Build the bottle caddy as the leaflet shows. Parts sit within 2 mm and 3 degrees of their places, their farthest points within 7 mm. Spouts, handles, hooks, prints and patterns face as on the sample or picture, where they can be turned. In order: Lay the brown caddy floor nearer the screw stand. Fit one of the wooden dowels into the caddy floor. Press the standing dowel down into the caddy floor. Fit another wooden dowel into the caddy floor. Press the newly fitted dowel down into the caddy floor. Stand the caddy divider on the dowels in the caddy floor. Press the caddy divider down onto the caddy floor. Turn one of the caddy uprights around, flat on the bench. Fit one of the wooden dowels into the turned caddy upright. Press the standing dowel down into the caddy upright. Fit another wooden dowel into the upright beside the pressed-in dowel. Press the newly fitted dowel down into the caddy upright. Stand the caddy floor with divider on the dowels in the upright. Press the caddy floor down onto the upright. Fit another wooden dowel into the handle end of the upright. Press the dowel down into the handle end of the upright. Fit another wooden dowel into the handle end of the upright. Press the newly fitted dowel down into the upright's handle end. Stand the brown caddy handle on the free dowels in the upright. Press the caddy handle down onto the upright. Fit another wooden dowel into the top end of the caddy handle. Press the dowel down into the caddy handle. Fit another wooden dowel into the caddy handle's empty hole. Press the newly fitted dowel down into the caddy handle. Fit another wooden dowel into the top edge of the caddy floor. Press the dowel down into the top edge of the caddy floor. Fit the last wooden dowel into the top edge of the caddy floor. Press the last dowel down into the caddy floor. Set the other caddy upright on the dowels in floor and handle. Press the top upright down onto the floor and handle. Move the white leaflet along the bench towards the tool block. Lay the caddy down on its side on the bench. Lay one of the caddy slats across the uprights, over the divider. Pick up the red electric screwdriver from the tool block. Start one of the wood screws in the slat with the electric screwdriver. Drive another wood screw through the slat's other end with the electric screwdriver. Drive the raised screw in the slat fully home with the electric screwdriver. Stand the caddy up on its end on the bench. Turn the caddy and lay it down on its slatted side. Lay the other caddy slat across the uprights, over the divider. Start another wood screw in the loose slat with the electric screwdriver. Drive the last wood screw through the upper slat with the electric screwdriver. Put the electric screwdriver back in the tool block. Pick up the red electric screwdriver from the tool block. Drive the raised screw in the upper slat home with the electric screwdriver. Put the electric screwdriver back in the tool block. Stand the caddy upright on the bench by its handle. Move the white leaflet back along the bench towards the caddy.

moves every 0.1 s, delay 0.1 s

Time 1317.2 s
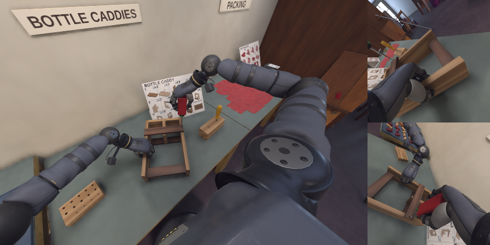C547 R500594367497600505400498495036t515521624i522572625m504572625r488572622l472588610e597553336 L452648332499600505401500486013t515468624i520440625m504440626r488440622l472440610e404584257 E460547

R500504501
R500507501 Li500508498r500503499l500503499
R500510501
R500512501
R500514501
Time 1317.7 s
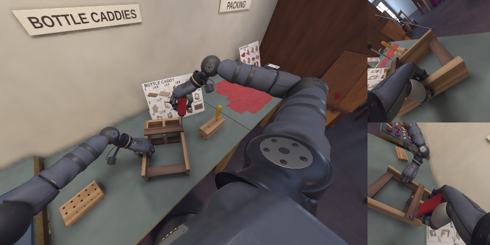C547 R500594368497600506400497495036t515521624i522572625m504572625r487572622l472588610e597553337 L452648333499600506401500486013t515468624i521440626m504440626r488440622l471441610e404584258 E460547

R501516502t504535488i499481495m500490497r500495499
R501517502
R501517502
R501518503
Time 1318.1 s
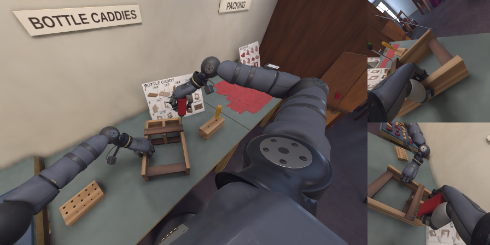C547 R500595368497600507400497495036t514521624i522572625m504573625r487572621l472588610e597553337 L452647333499600506401500486013t515468624i521440626m504440626r488440622l471441610e404584259 E460547

R501518503
R501518503
hold
R501518503
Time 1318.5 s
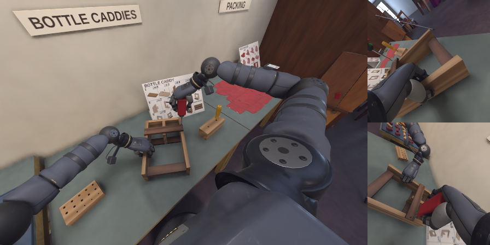C547 R500595368497600507400497495036t513521624i522572625m504573625r487573621l472588610e597553337 L452647333499600506401500486013t514468624i521440626m504440626r488440622l471441610e404584259 E460547

R501519503
hold
R501519503 Lt503481494m500505498l503503499
Rr501495499
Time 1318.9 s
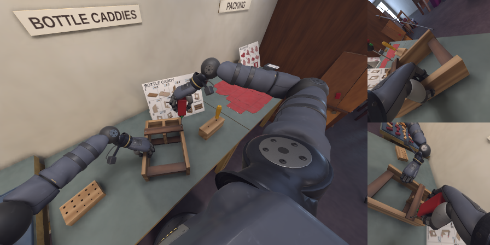C547 R500596368496600507400497495036t513521624i522572625m504573625r487573621l472588610e597553337 L452647333499600506401500486013t514468624i521440626m504440626r488440622l471441610e404584259 E460547

R501519504
R501519504
Ll501502499
R500519503
